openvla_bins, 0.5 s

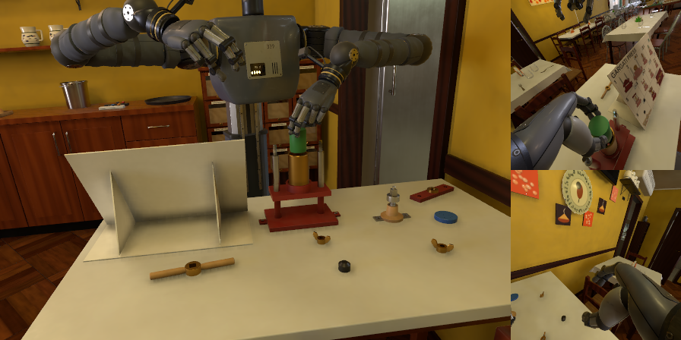R -53 -198 677, 63 73 26, 46 -8 -88, 59, tips 15 10 124, 24 84 125, 6 84 125, -10 40 66, -22 39 60. L 113 -107 907, -28 84 47, 48 -30 82, 37, tips 15 -20 124, 23 -72 125, 5 -72 125, -10 -42 56, -22 -41 51. Camera 465, -6 -94 -33

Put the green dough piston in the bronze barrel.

128 128 128 128 128 128 157 128 128 128 128 128 128 128 128 128 128 128 128 128 128 128 128 138 131 128 128 128 59 128 128 128 128 128 128 128 128 128 128 128 128 128 128 128
